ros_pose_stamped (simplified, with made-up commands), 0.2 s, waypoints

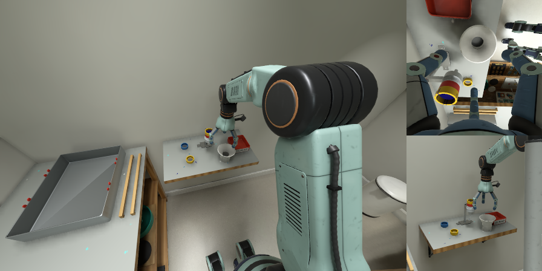R 496 -60 161, 0 0 -100, -86 51 0, 110, tips 0 -63 146, 55 32 147, -54 31 147. Camera 54 185 658, 69 -22 -69, -30 -95 0
pose: {position: {x: 0.4958, y: -0.0603, z: 0.1606}, orientation: {x: 0.496, y: -0.868, z: -0.001, w: 0.001}}
gripper: {position: 0.1098}
thumb: {thumb_x: 0.0000, thumb_y: -0.0627, thumb_z: 0.1464}
index: {index_x: 0.0546, index_y: 0.0317, index_z: 0.1467}
middle: {middle_x: -0.0545, middle_y: 0.0312, middle_z: 0.1465}

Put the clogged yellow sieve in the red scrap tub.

pose: {position: {x: 0.5168, y: -0.0333, z: 0.1966}, orientation: {x: 0.501, y: -0.866, z: -0.002, w: 0.001}}
gripper: {position: 0.1104}
thumb: {thumb_x: 0.0000, thumb_y: -0.0629, thumb_z: 0.1463}
index: {index_x: 0.0549, index_y: 0.0320, index_z: 0.1466}
middle: {middle_x: -0.0549, middle_y: 0.0313, middle_z: 0.1465}
